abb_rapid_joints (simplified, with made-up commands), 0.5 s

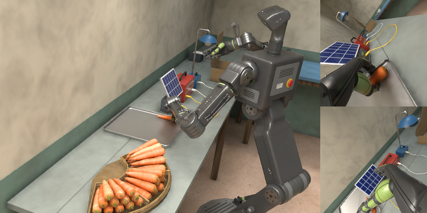R joints 82 33 -62 138 -133 91 -30, 416 10 388, 30 82 -49, 86 -45 -24, 96, tips 15 -12 123, 21 106 124, 4 106 125, -13 107 122, -28 104 102. L joints 1 49 -20 110 70 -41 -47, 426 214 25, 31 -10 -95, -48 84 -25, 29, tips 15 -25 124, 24 -69 126, 6 -68 125, -10 -41 66, -21 -38 59. Torso joints 462. Base. Camera -881 1528 915, 67 -62 -41, -64 -76 9
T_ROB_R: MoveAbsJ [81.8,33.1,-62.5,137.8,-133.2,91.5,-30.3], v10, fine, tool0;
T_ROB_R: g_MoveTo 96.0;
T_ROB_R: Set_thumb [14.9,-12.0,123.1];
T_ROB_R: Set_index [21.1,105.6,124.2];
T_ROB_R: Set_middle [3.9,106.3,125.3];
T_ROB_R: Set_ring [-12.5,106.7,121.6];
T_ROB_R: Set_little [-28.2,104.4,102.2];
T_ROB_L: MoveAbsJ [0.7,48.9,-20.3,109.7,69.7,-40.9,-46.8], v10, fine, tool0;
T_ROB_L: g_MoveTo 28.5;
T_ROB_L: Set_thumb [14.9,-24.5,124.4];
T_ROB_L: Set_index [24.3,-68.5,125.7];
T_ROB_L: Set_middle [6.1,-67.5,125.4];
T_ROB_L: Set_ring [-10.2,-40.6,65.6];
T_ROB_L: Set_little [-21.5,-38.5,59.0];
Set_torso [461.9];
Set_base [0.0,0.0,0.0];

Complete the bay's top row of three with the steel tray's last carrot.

T_ROB_L: MoveAbsJ [0.5,49.0,-20.2,109.7,69.9,-40.7,-47.0], v10, fine, tool0;
T_ROB_L: g_MoveTo 11.0;
T_ROB_L: Set_thumb [16.7,-40.1,120.5];
T_ROB_L: Set_index [22.5,-60.0,123.8];
T_ROB_L: Set_middle [6.1,-60.4,122.6];
T_ROB_L: Set_ring [-10.2,-40.6,62.6];
T_ROB_L: Set_little [-20.5,-39.5,57.0];
Set_base [-0.1,-0.2,0.0];
